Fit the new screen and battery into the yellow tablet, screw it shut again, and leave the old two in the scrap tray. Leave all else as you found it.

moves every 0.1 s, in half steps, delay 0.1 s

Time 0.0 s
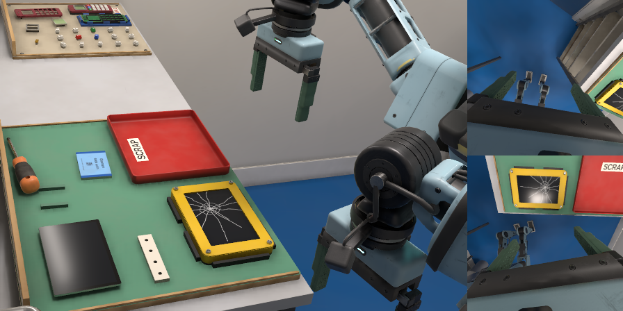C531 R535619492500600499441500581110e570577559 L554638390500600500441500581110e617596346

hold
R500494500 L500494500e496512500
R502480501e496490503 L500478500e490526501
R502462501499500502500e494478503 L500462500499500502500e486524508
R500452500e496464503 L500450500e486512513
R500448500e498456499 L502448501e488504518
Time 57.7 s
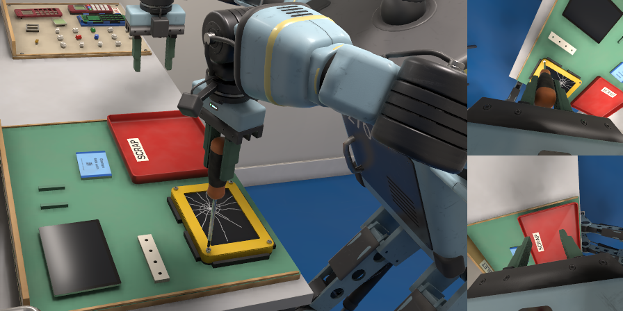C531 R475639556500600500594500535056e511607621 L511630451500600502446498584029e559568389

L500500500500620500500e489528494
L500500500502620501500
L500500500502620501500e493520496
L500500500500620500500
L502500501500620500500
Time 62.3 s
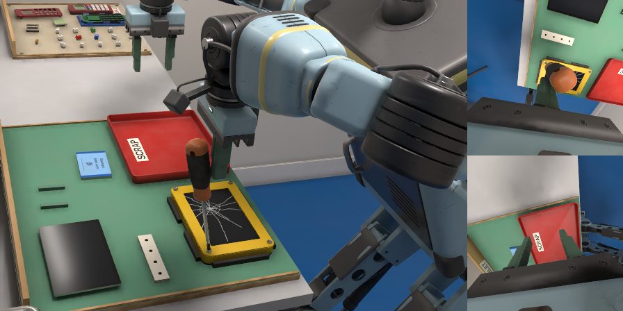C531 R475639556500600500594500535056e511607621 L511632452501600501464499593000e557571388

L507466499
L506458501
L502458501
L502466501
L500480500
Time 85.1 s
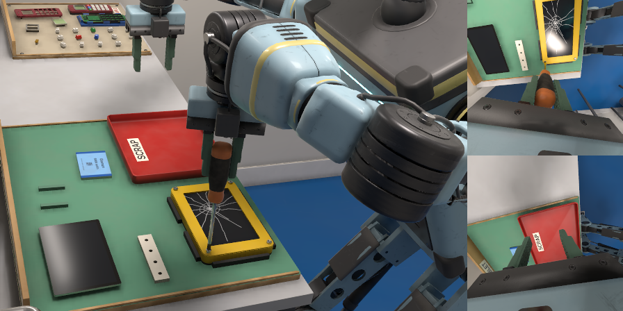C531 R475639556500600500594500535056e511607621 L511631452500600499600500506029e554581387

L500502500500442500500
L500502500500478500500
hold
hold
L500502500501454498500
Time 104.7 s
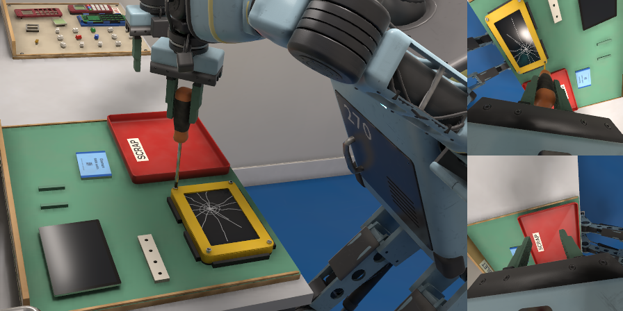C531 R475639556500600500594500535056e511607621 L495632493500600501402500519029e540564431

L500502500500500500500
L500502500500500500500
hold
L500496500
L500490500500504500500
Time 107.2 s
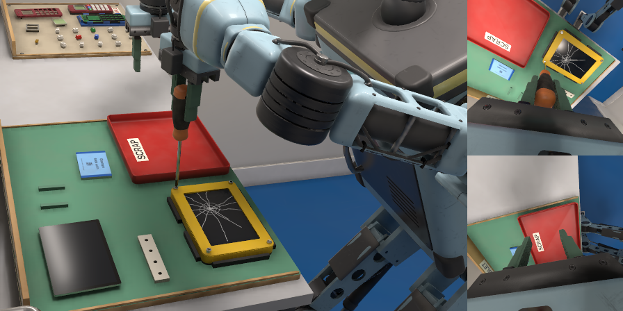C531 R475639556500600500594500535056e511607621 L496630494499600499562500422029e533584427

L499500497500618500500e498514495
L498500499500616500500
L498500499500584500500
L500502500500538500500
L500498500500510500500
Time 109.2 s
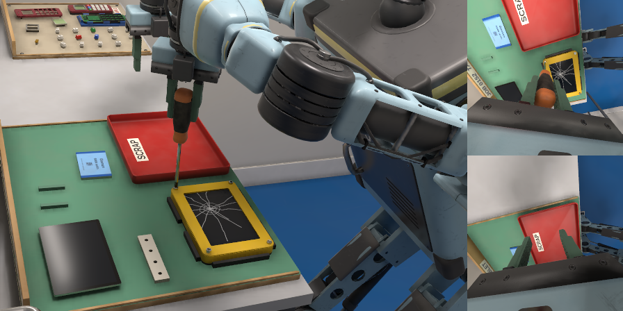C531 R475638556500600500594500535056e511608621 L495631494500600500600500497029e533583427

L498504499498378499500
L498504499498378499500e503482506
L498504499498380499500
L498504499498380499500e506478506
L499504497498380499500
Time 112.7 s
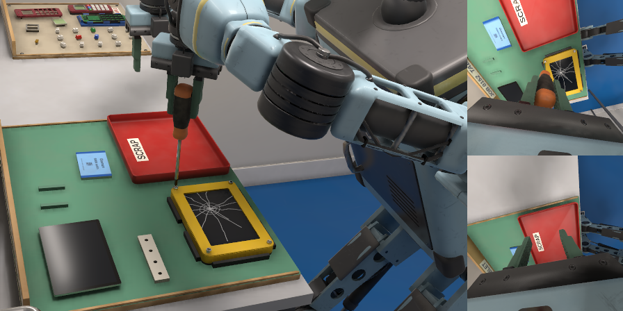C531 R475639556500600500594500535056e511607621 L495630494500600499595500470029e533582427

L501500498502620501500e498510495
L501502498502620501500
L500498500500620500500
L500498500500618500500e497510501
L500500500502616501500
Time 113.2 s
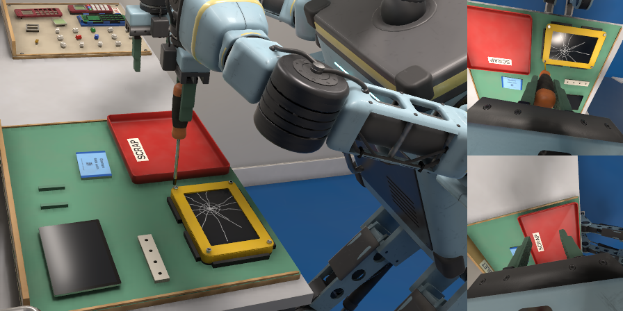C531 R475639556500600500594500535056e511607621 L495630494499600500515500401029e532586426

L501500498502594501500
L501500498500548500500
hold
L500500500500502500500
hold
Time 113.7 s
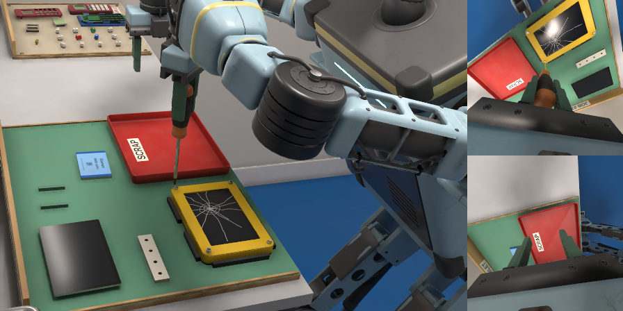C531 R475639556500600500594500535056e511607621 L496630494499600500462500407029e532588426

hold
L502508501
L503516504500492500500
L501512503500452500500e500494500
L499504502500410500500e502488501
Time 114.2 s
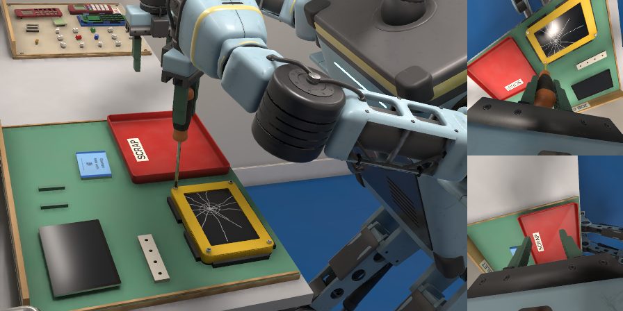C531 R475639556500600500594500535056e511607621 L496631494499600500468500405029e532589426

L499502502500388500500
L499502502499382502500e504484502
L499502502497380501500
L500502500498380499500
L498502499498380499500e502488505
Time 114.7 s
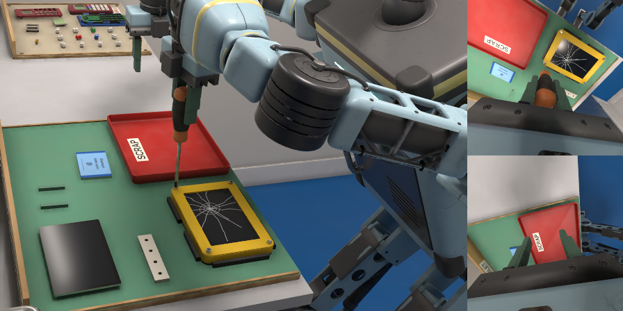C531 R475639556500600500594500535056e511607621 L496632495499600500567500426029e533586426

L498502499498380499500
L501502498498380499500e502480508
L501502498496380498500
L501502498497382496500
L501502498497380496500e504482505
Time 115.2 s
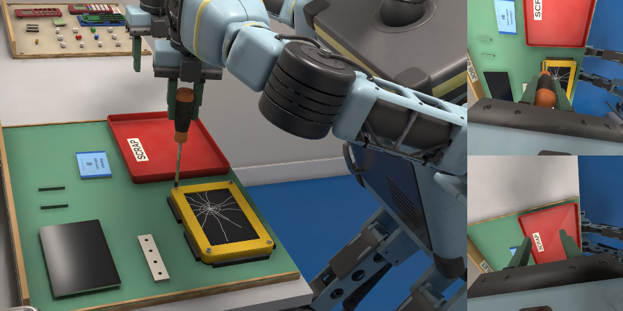C531 R475639556500600500594500535056e511608621 L495632495499600500596501528029e533582427

L501502498497380496500
L501502498497380496500e506480506
L504502497497380496500
L504502497499378497500e505482503
L504502497500380496500e507478504
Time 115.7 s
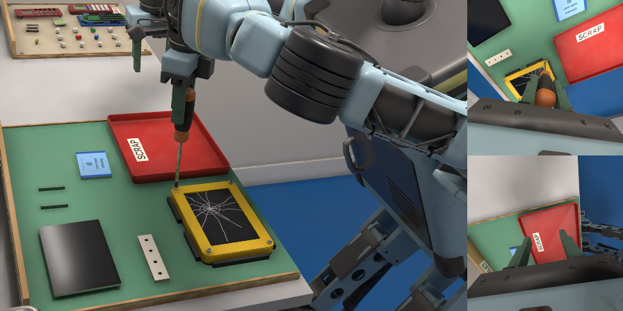C531 R475639556500600500594500535056e511607621 L495632494500600500516500599029e535577428

L503502499500382496500
L504500500500380496500e509476505
L504500500500378496500
L504500500501380498500e511472506
L504500502501386498500
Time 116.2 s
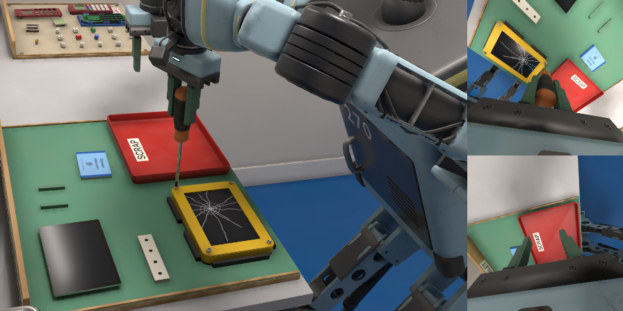C531 R475639556500600500594500535056e511607621 L495632493500600501418500557029e537570428

L502500501501426498500
L501500503501472498500
hold
hold
L502492501
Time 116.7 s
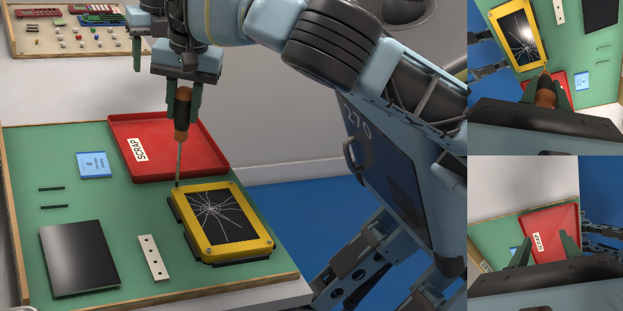C531 R475639556500600500594500535056e511607621 L495632493500600500401500516029e539567430

L502486501503508499500
L499488502503548499500e499504497
L498496499500594500500e495514497
L499500502499616502500
L499498502502620501500
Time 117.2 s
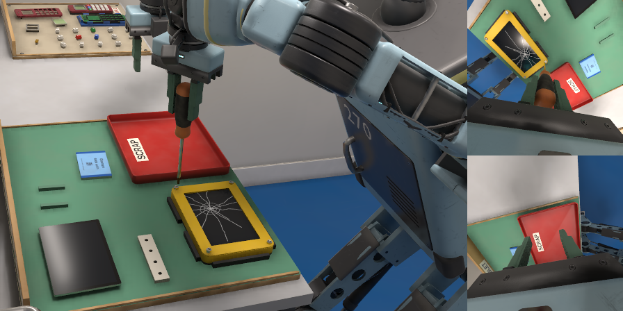C531 R475639556500600500594500535056e511607621 L495630494501600501420500559029e538568429

L497500501500620500500e489530496
L498500499500620500500
L501500503500620500500e493520501
L501500503502620501500
L502500501502618501500e494516499
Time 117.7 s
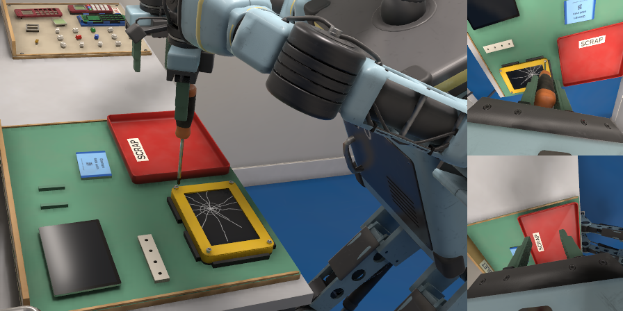C531 R475639556500600500594500535056e511607621 L495630494501600500519500598029e535576428

L502500501500620500500
L502500501500620500500e495516502
L502500501500620500500
L502500501500620500500e496516500
L502500501502620501500
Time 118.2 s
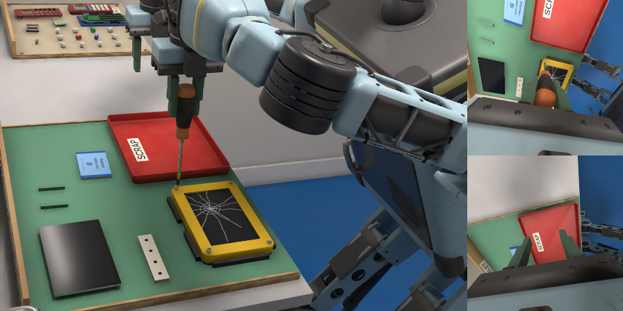C531 R475639556500600500594500535056e511607621 L496630494501600499593500537029e534581428

L500500500502620501500e497512496
L501500498500622500500
L501500498500620500500
L502500501502620501500e498510495
L500500500502620501500
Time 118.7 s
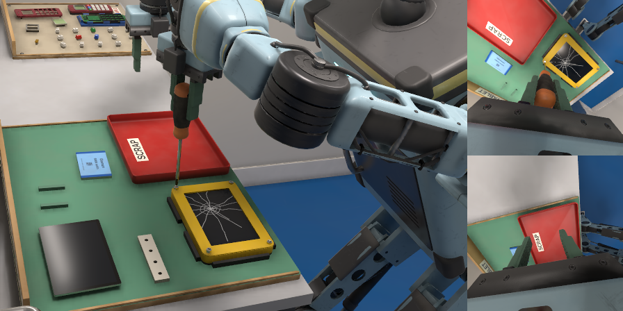C531 R475639556500600500594500535056e511607621 L496630494499600499573500432029e533585427

L501500498502620501500
L501502498500618500500e497516496
L498498499500610500500
L498498499500572500500
hold
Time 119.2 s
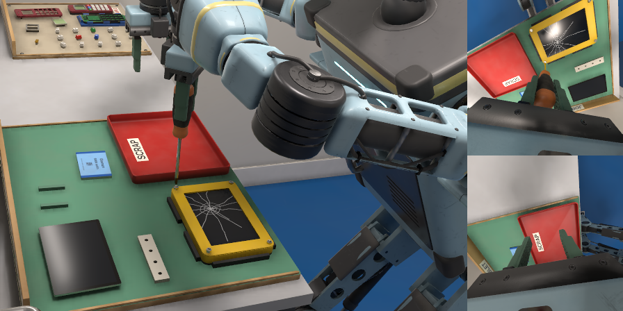C531 R475639556500600500594500535056e511607621 L496629494499600500467500406029e532588426

hold
L500500500500500500500
hold
L500500500500498500500
L502496492500478500500e503492490
L502492483500454500500e507486483
L503494479500442500500e506490481
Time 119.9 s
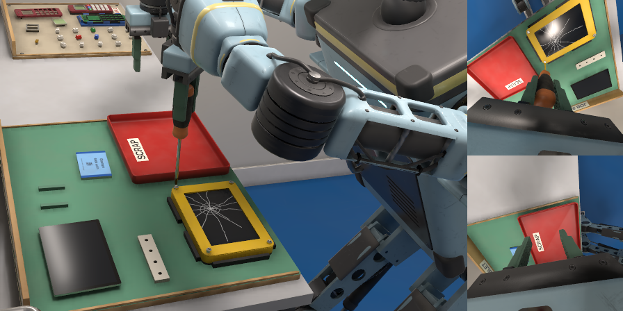C531 R475639556500600500594500535056e511607621 L496630494499600500465500407029e532588425

L504498480500442500500e506496481
L503502486500462500500e503498486
Le503498495
hold
hold
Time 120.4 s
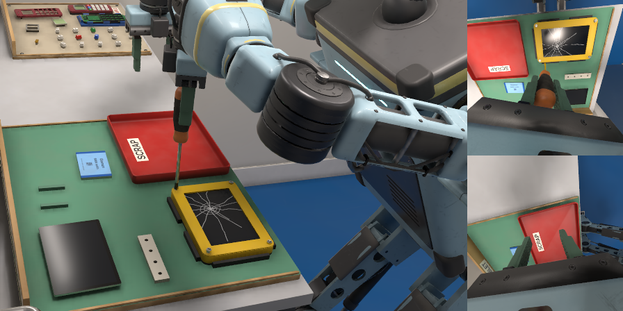C531 R475639556500600500594500535056e511607621 L496629489498600500507500400029e533587421

hold
hold
L498502517500548500500
L494504531501588498500
L496506528498566499500
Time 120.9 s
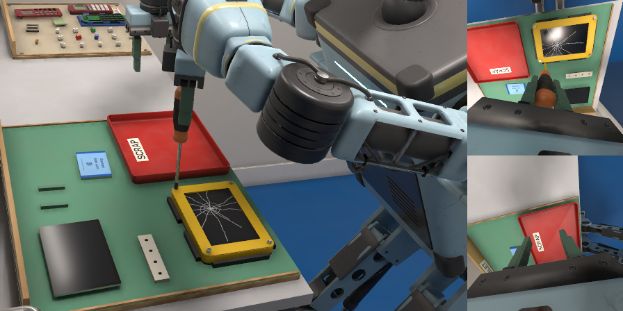C531 R475639556500600500594500535056e511607621 L496629490499600500493500400029e533588423

L498506512500524500500
L499510502
L501514498500492500500e500498496
L502510501500452500500
L501504503500410500500
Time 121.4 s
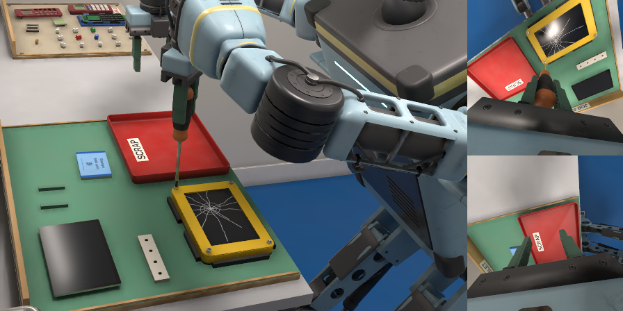C531 R475639556500600500594500535056e511607621 L496631494500600500466500406029e532589426

L499504502500388500500e503488499
L499504502500380500500
L499504502500378500500
L499504502498380499500e503488504
L500504500498382499500
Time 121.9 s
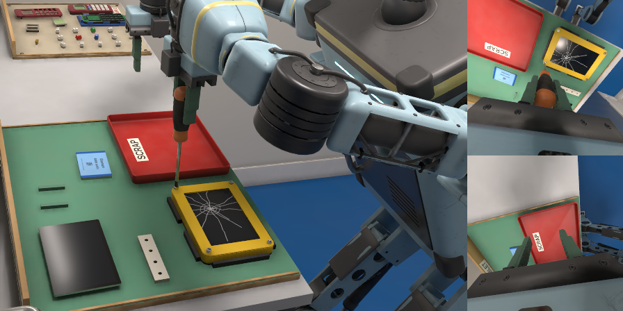C531 R475639556500600500594500535056e511607621 L496631495499600500560501420029e532587426

L500504500498380499500
L500504500498378499500e504486502
L498504499499380497500
L498504499499380497500e504486502
L500504500499380497500
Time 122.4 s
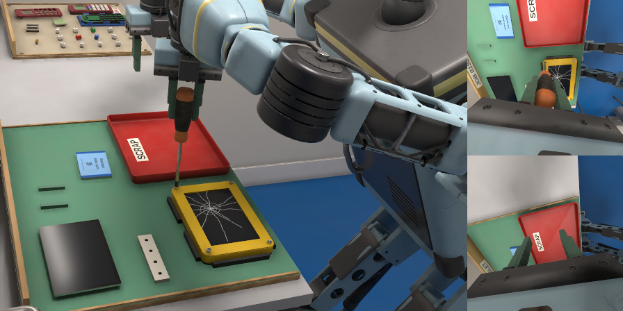C531 R475638556500600500594500535056e511607621 L495631495499600500598501518029e533583427

L501504498498378499500e504480505
L501504498499380497500
L501504498499380497500
L501504498499380497500e505482503
L501504498501380498500
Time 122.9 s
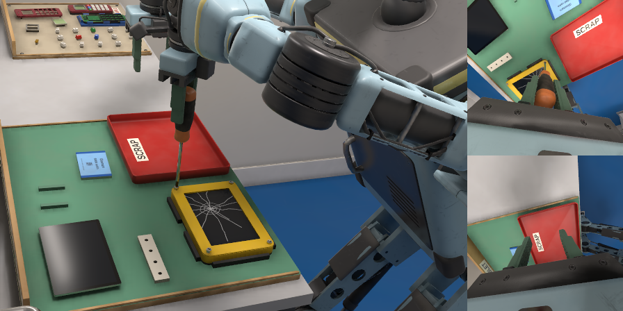C531 R475639556500600500594500535056e511607621 L495631494500600500527500596029e534579427

L501504498501380498500e508476502
L501504498501380498500
L502504501499380497500
L502504501498380499500e510474508
L502504501500386500500
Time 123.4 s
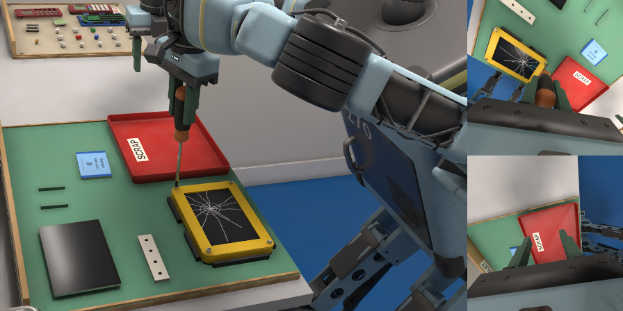C531 R475639556500600500594500535056e511607621 L495631494500600501433500574029e536572428

L503504499500424500500
L500504500500472500500
hold
hold
L500502500500492500500
